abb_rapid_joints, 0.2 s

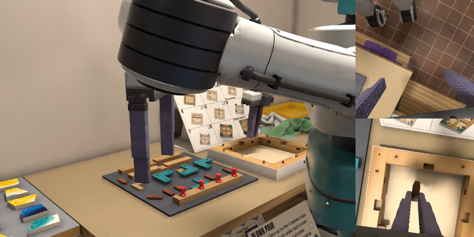R joints 78 112 -88 108 -93 72 32, 284 -596 93, 13 -8 -99, -56 -83 -1, 15. L joints 108 40 -89 109 107 -97 71, 405 151 241, 0 0 -100, 0 100 0, 128. Torso joints 355. Base. Camera 206 727 458, 26 -94 -23, -97 -26 -2
T_ROB_R: MoveAbsJ [78.1,111.7,-88.0,108.3,-93.2,72.3,31.9], vmax, fine, tool0;
T_ROB_R: g_MoveTo 14.8;
T_ROB_L: MoveAbsJ [107.9,40.0,-89.1,109.4,107.2,-97.0,70.6], vmax, fine, tool0;
T_ROB_L: g_MoveTo 128.0;
Set_torso [355.1];
Set_base [0.0,0.0,0.0];

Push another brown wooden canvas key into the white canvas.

T_ROB_R: MoveAbsJ [77.8,114.4,-89.1,102.4,-91.9,68.8,23.3], vmax, fine, tool0;
T_ROB_R: g_MoveTo 0.4;
T_ROB_L: MoveAbsJ [108.0,39.9,-89.0,109.3,107.3,-97.1,70.6], vmax, fine, tool0;
Set_torso [354.1];
Set_base [-0.1,0.1,0.0];
